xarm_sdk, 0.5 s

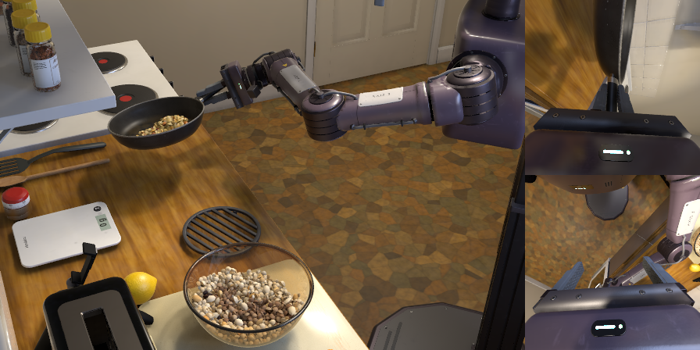R 306 42 490, 0 0 -100, 0 100 0, 110. L 750 74 152, 85 36 -39, 41 0 91, 17. Camera 12 1594 1069, 29 -77 -57, -94 -35 0
right.set_servo_cartesian([306.3, 42.2, 489.7, -179.9, -0.2, 180.0])
right.set_gripper_position(850)
left.set_servo_cartesian([749.6, 74.1, 151.5, 112.9, -8.3, 109.2])
left.set_gripper_position(133)

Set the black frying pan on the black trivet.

right.set_servo_cartesian([304.9, 41.2, 490.5, -180.0, 0.0, 179.9])
left.set_servo_cartesian([744.8, 120.5, 163.4, 109.9, -6.9, 105.6])
left.set_gripper_position(0)
